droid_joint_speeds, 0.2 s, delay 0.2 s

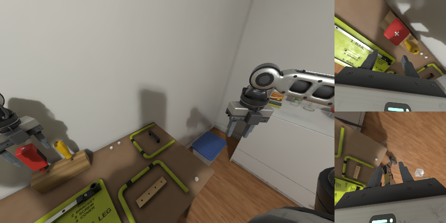R joints 66 101 -57 128 99 -94 59, 279 -400 266, 0 0 -100, -52 -85 0, 46. L joints 87 42 -83 73 -93 95 -105, 539 277 225, -1 0 -100, 70 -72 0, 66. Torso joints 468. Base. Head -26 34. Camera 120 -38 561, 75 -36 -55, -43 -90 0

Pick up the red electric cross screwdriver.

[0.00, 0.00, 0.00, 0.00, 0.00, 0.00, 0.00, 0.58, 0.06, -0.19, -0.02, -0.58, -0.04, 0.01, -1.11, 0.40, 0.000, 0.000, 0.000, 0.00, 0.00, 0.00]
